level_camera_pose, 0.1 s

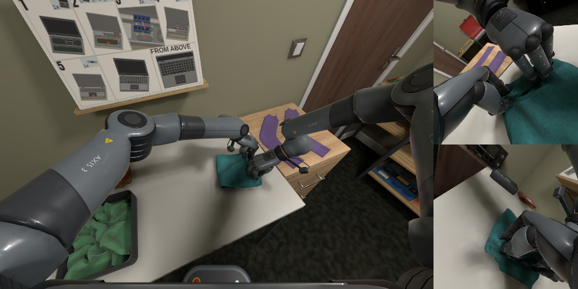R 165 606 355, -18 98 -1, -98 -18 -13, 0, tips 15 37 124, 24 51 125, 6 52 125, -13 48 121. L 143 606 460, 0 100 0, -99 0 -11, 1, tips 16 -34 124, 24 -51 125, 6 -51 126, -13 -47 121. Base. Head 0 49. Camera 639, 0 75 66, 100 0 0
R541651339482598499402482487000t500500500i500500500m500500500r500500500 L536652365500600500401500489001t500500500i500500500m500500500r500500500 B500500500 E500500

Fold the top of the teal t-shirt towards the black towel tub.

Rt506537481i498476488m500488493r500501500 L536651365500600500401500489000t505463482i498522489m500514492
